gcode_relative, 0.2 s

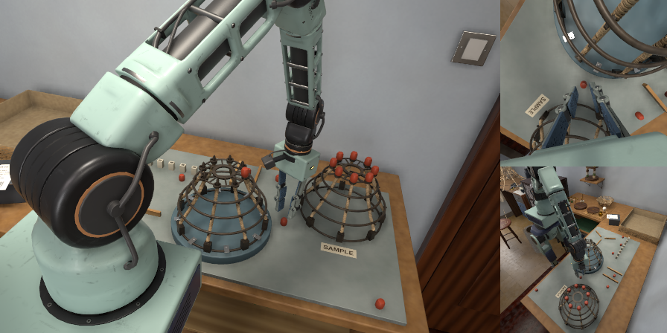R 494 -196 75, -1 0 -100, 50 87 0, 29. Base. Camera -218 -219 686, 81 15 -57, 23 -97 8

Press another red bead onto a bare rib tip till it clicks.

G91 G1 X0.1 Y-0.9 Z-8.4
